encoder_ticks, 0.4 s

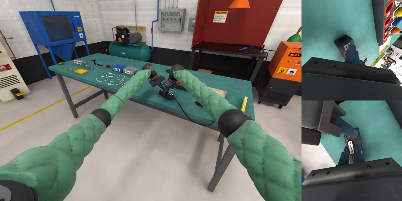R joints 76 -10 -63 37 -114 71 -20, 1030 276 58, 21 37 -90, 88 -48 0, 18. L joints 59 28 -32 60 -110 81 44, 1061 309 55, 31 -50 -81, 42 -69 59, 0. Torso joints 653. Camera 146 38 572, 77 32 -56, 38 -92 0
2910,1935,1329,2470,756,2856,1817,18,2717,2362,1682,2731,791,2972,2544,0,653

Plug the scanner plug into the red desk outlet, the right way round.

2913,1933,1329,2465,757,2858,1814,36,2714,2361,1677,2726,785,2969,2543,0,653
